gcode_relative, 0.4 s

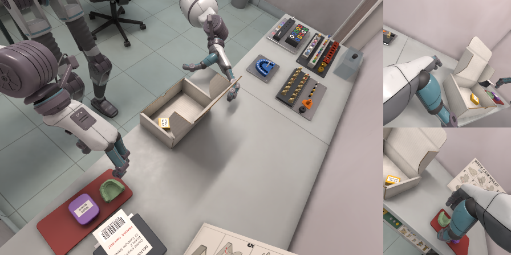R 696 -375 955, 11 -13 -99, 98 16 8, 81, tips 21 7 153, 30 109 155, 5 109 154. L 732 54 902, -3 -92 -39, -100 5 -5, 119, tips 22 44 130, 30 -160 130, 5 -160 132. Base. Camera 926 -480 1498, -18 50 -85, 80 58 18

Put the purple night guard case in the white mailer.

T1 G91 G1 X21.1 Y-66.4 Z-10.4 A0.8 B2.8 C-10.6 S81.2
